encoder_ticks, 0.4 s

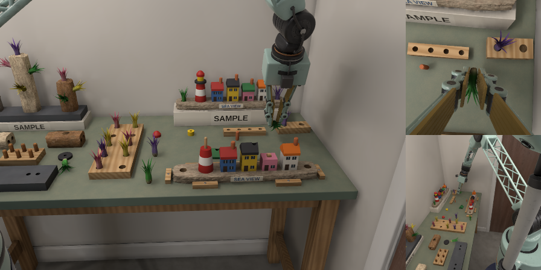R joints 11 51 90 28 30 -74, 957 -98 89, 24 19 -95, 64 -77 0, 17. Torso joints 144. Base. Camera 55 -568 544, 67 58 -46, 66 -76 -1
2172,2626,3075,2365,2394,1209,17,144,0,0,2048

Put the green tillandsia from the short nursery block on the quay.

2103,2619,3067,2119,2462,1496,15,144,0,0,2048
